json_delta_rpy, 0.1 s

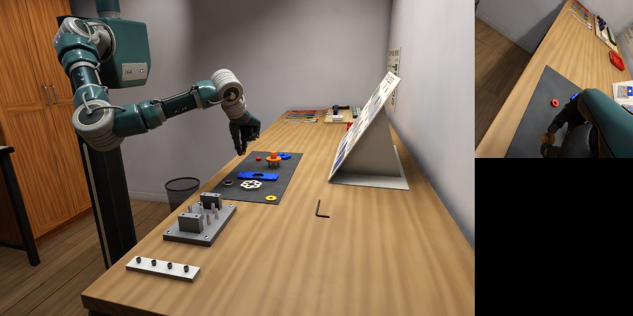R 523 -66 70, 0 0 -100, 8 100 0, 5, tips 15 32 124, 16 61 125, 7 44 65, -10 41 58, -21 41 52. Base. Camera 832 -896 318, -35 89 -30, 94 35 -6

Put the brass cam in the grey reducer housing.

{"arm": {"position": {"x": 1.4, "y": -22.3, "z": 6.3}, "rotation": {"roll": 0.0, "pitch": -0.3, "yaw": -5.8}, "grip": 0.00, "middle": {"middle_x": -1.0, "middle_y": -0.8, "middle_z": 1.4}, "ring": {"ring_x": 0.8, "ring_y": -0.7, "ring_z": 1.7}, "little": {"little_x": -0.3, "little_y": 0.0, "little_z": 1.6}}}
